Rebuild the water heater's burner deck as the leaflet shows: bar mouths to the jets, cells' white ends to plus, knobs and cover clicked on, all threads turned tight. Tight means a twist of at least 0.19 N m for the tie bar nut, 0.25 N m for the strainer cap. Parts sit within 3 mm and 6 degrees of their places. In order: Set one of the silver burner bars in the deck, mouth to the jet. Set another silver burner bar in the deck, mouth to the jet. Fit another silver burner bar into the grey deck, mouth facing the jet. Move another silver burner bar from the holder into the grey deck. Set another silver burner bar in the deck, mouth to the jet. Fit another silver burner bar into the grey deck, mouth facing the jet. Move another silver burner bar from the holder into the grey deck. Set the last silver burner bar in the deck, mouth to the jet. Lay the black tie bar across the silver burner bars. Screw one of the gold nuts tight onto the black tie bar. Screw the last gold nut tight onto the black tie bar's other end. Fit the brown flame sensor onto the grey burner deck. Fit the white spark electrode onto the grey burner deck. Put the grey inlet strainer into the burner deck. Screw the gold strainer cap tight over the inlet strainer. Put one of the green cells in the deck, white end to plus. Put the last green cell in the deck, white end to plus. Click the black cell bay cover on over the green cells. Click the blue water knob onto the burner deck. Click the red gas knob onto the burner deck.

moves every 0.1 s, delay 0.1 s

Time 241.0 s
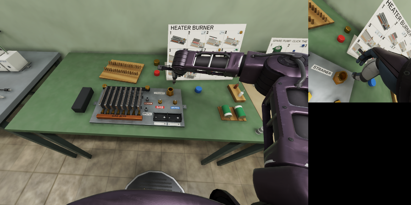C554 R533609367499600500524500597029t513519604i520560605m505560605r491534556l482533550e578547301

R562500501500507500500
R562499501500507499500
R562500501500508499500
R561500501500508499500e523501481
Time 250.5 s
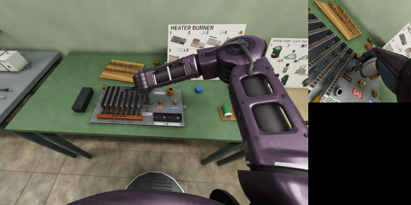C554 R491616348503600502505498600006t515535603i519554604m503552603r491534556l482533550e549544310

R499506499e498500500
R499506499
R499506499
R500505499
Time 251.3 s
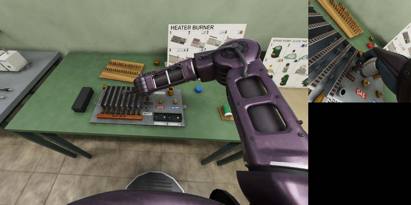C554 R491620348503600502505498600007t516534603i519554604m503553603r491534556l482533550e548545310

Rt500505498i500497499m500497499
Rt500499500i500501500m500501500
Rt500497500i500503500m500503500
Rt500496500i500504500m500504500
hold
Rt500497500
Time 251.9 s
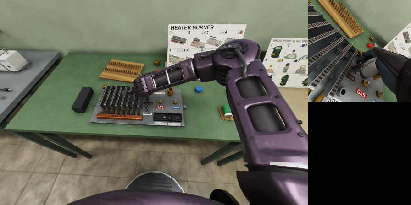C554 R491620348503600502505498600014t515531603i519558604m503556603r491534556l482533550e548545310

Rt499493501i500499500m501500501
Rt498492501i501499501m501500502
Rt498493501m502501502
Rt498495501
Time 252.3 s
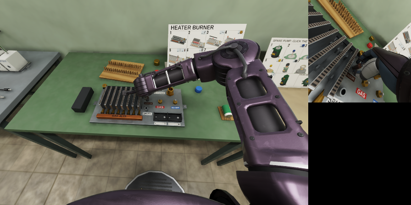C554 R491620348503600502505498600022t514523604i520558605m504557605r491534556l482533550e548545310

R499494500
R499487500
R499476499i500501500
R500468499
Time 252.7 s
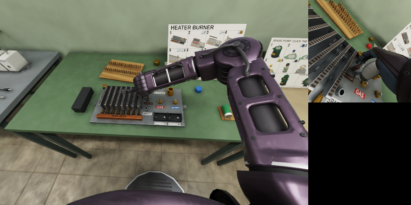C554 R491616348503600502506498600025t513520605i520558605m505558605r491534556l482533550e548542310

R509471499
R521481500e522483494
R537491501e533488492
R551496502e544492488
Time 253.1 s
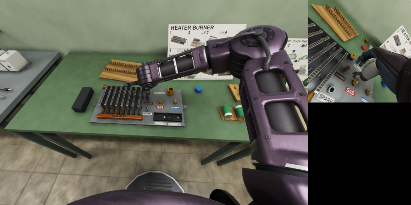C554 R498608348503600502505498600025t513520605i520558605m505558605r491534556l482533550e556536308

R559498503e553496483
R563499503499500501500e554498479
R563500502e553499475
R563499502e550499472
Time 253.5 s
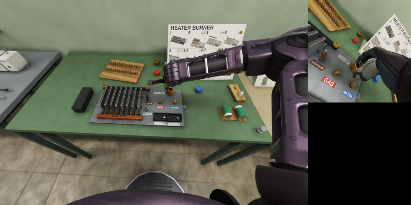C554 R521607349502600501505498600025t513520605i520558605m505558605r491534556l482533550e576535300

R563500502e548501469
R562499503e544505468
R562499503e541512467
R563499503
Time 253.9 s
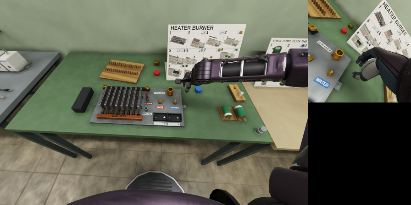C554 R545607351502600501505499600025t513520605i520558605m505558605r491534556l482533550e593537288

R563499502
R563499502500500501500e530513465
R562499502
R563500503
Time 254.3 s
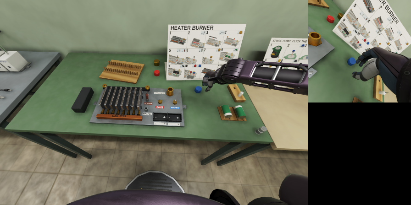C554 R570607352501600501505499600025t513520605i520558605m505558605r491534556l482533550e605542275

R563499503
R562499503
R562499503499500500500
R561499503
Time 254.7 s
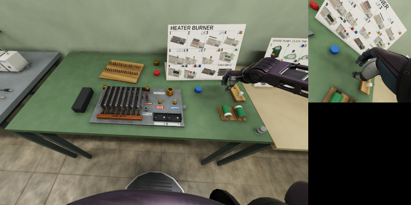C554 R594607353500600500505500600025t513520605i520558605m505558605r491534556l482533550e609544267

R557499502
R551499502
R539504501
R527510501
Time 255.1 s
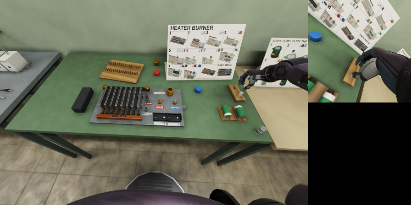C554 R614608354500600500505500600025t513520605i520558605m505558605r491534556l482533550e610547266

R514513500
R505512500
R500507500
hold
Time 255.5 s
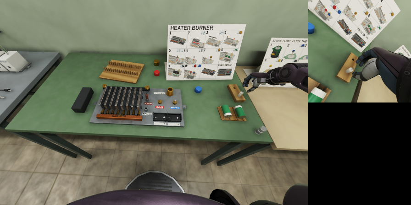C554 R618612354501600500505500600025t513520605i520558605m505558605r491534556l482533550e609550267

hold
hold
R498505499
R498513499
R498521499500501501500
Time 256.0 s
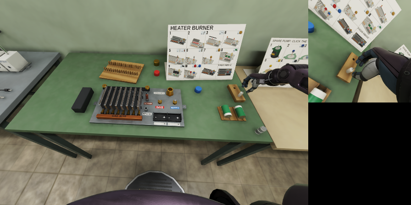C554 R618615354501600500505500600025t513520605i520558605m505558605r491534556l482533550e609551268

R498524499
R498521499
R499514499
R499506499
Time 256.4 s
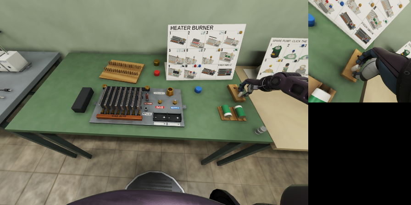C554 R617623354500600500506500600025t513520605i520558605m505558605r491534556l482533550e608554269

hold
hold
Rt500507500i498497500m498496501
Rt501512498i498493498m498493497
Rt502515497i499493498m499493497
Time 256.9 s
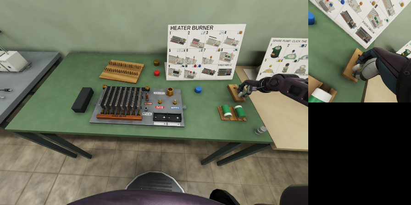C554 R617623354500600500506500600017t513525605i519556605m504554605r491534556l482533550e608555269

Rt502515496i500492498m500493497
Rt502514496i500493498m500493497
Rt501516494
Rt501516493
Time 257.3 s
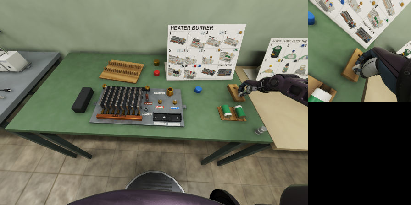C554 R617623354500600500506500600007t515532604i519553604m503551603r491534556l482533550e608555269

hold
Rt500514494i499492497m501495497
Ri499491497
hold
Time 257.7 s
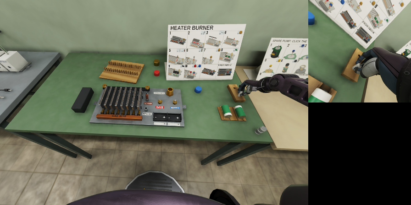C554 R617623354500600500506500600006t515534603i520554604m503551603r491534556l482533550e608555269

hold
R498493499
R498485499
R499470499
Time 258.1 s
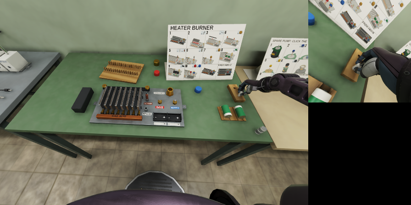C554 R617621354500600500506500600006t515534603i520554604m503551603r491534556l482533550e609554269

R498459499
R495455498e504482491
R490459498500499500500e503483491
R477470495500498500500e503485491
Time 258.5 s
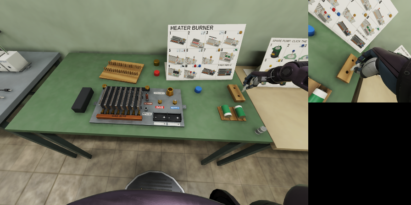C554 R616606354500600500506500600006t515534603i520554604m503551603r491534556l482533550e610548265

R463483493500497500500
R450493490500497500500
R442498489500497500500
R438499489500496500500
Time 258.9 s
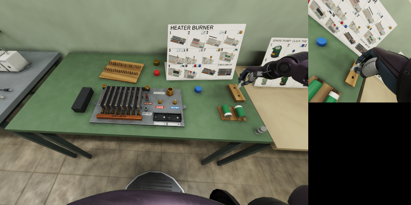C554 R599601351500600501502499600006t515534603i520554604m503551603r491534556l482533550e611544262

R438500489500496500500
R438500489500496501500e495494510
R438500488499496501500
R438499488499496500500
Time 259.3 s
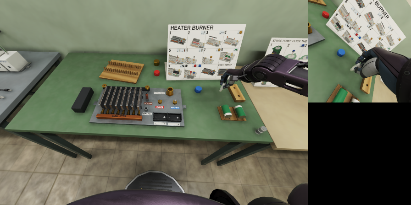C554 R576602347500600501497499600006t515534603i520554604m503551603r491534556l482533550e610543266

R438499488500496500500
R438500489500497500500
R439500489500497501500e482494528
R438500489500496500500e477493532
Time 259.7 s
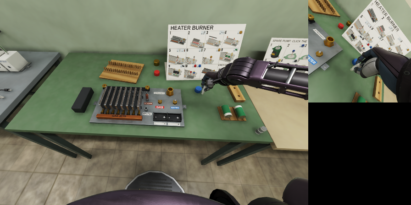C554 R553602343500600500493500600006t515534603i520554604m503551603r491534556l482533550e604541275

R439500488500496500500e475493532
R438500488500496500500e471497534
R439500488500496501500e466496534
R438500488499496501500
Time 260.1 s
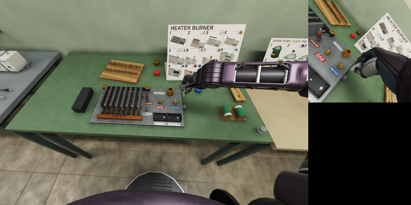C554 R530602338500600501488499599006t515534603i520554604m503551603r491534556l482533550e593539288

R438500488500496500500
R439500489500496500500
R439499489500496500500e451500529
R443499489500496501500e451493523
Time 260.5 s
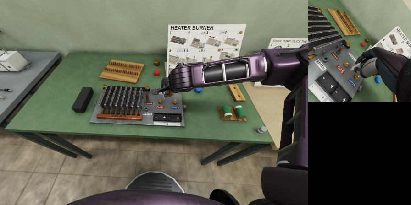C554 R507602334500600500483500598006t515534603i520554604m503551603r491534556l482533550e576539301

R449501489e451488518
R462509492500498500500e461495513
R473517494500498500500e471505510
R486525497
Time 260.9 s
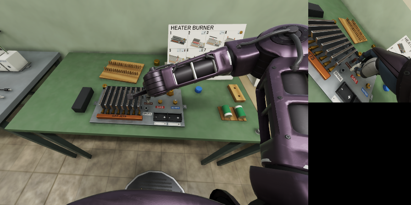C554 R492605331500600500479500598006t515534603i520554604m503551603r491534556l482533550e561537307

R494526499
R499521499
R500514499
R500506499
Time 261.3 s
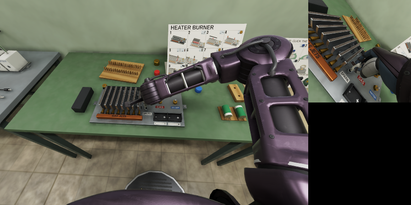C554 R490613331499600500479500598006t515534603i520554604m503551603r491534556l482533550e559543308

R499502499
hold
hold
R499500499501500500500
R500501499502501500500
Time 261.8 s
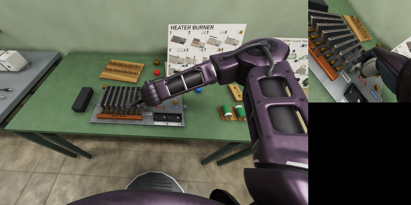C554 R490614331499600500479499598006t515534603i520554604m503551603r491534556l482533550e559543308

R500503500503501501500
R500504501
R500505501501500500500
R500504500
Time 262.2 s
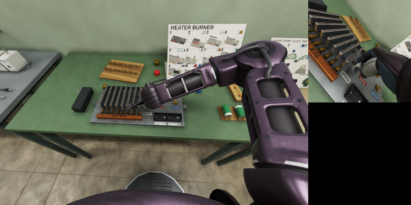C554 R491615332499600503480497598006t515534603i520554604m503551603r491534556l482533550e559545308

R499504499
R499505499
R499506499
R499506499
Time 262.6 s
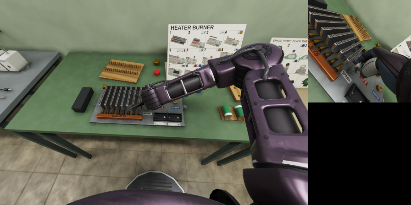C554 R491617332499600503480497598006t515534603i520554604m503551603r491534556l482533550e559547309

R499506499
R499506499
R499506499
R499504499
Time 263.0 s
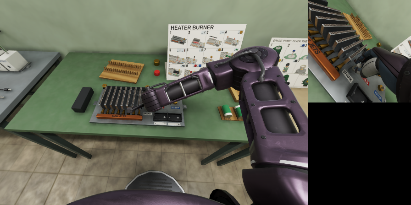C554 R491620332499600503480497598006t515534603i520554604m503551603r491534556l482533550e558548309

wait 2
Rt500508497i499495499m500496499
Rt500501500i500499500m500499500
Rt500498500i500502500m500502500
Rt500496500i500504500m500504500
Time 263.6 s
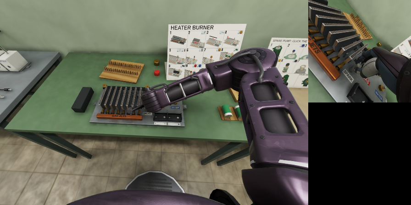C554 R491620332499600503480497598008t515533603i520555605m503551603r491534556l482533550e558549309

Rt500488500i500508500m500509500
R499500500t499485501i500510500m501512502
Rt498487501i500505500m502508502
Ri500500501m502503502
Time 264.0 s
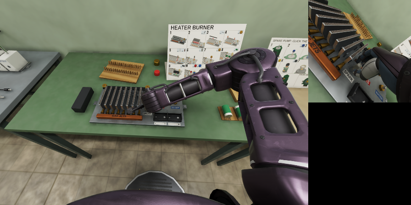C554 R491620332499600503480497598029t514521604i520564605m504562604r491534556l482533550e558549309

hold
hold
R499497499
R499492499
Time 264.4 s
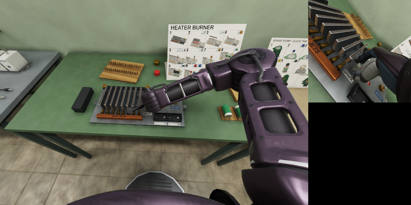C554 R491620332499600503480497598033t513517604i520562606m505563605r491534556l482533550e558549309

R499484499e500485499
R500473499
R503469498
R511474497
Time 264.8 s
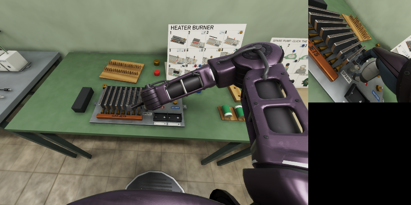C554 R491613332499600503480497598033t513516604i520562606m505562605r491534556l482533550e560542308

R522484495
R537493491e537491486
R549498488e546494480
R556499487
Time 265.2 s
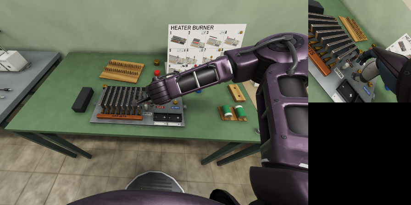C554 R501608329499600503480497598033t513516604i520562606m505562605r491534556l482533550e572538303

R558500486499500499500
R558500486
R557500487e552500455
R558500487
